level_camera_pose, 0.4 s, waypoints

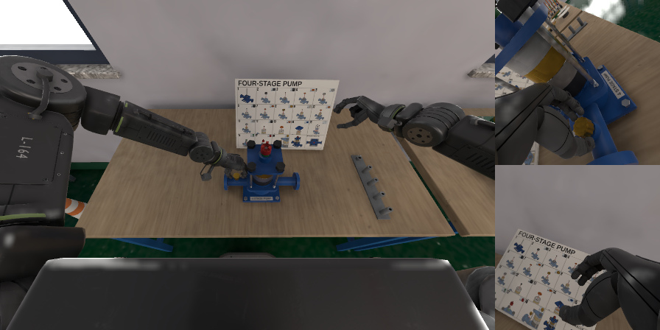R 281 347 394, -50 81 30, 0 -34 94, 38, tips 13 14 104, 20 65 105, 5 64 105, -8 34 55, -17 33 50. L -42 552 306, 0 100 0, -99 0 -16, 32, tips 13 -18 104, 20 -63 105, 6 -62 105, -8 -34 52, -18 -35 46. Base. Head 0 57. Camera 1439, 0 84 54, 100 0 0
R570587348450581530500466594038t500500500i500500500m500500500r500500500l500500500 L489638326500600500401500484032t500500500i500500500m500500500r500500500l500500500 B500500500 E500500

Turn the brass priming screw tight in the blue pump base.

Rr500501500 L489638326501600500407500463033t499501500r500500502l500501503
